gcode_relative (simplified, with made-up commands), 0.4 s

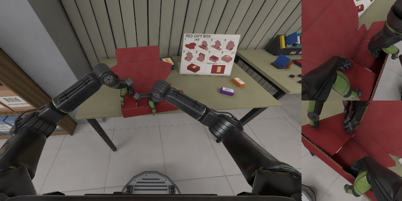R 489 -8 800, -24 -5 -97, 93 27 -24, 38, tips 15 15 124, 21 66 124, 4 70 124, -12 68 121, -27 71 109. L 519 133 873, -15 0 -99, -92 36 14, 73, tips 14 -2 124, 21 -90 126, 4 -89 125, -13 -91 121, -28 -91 108. Base. Head 0 49. Camera 97 1 1332, 66 0 -75, 0 -100 0

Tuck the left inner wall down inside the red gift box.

T1 G91 G1 X0.4 Y-0.2 Z-0.2 A0.0 B0.0 C0.0 S42.0
T2 G91 G1 X-0.8 Y12.8 Z-5.9 A-2.0 B-4.5 C-22.0 S70.2
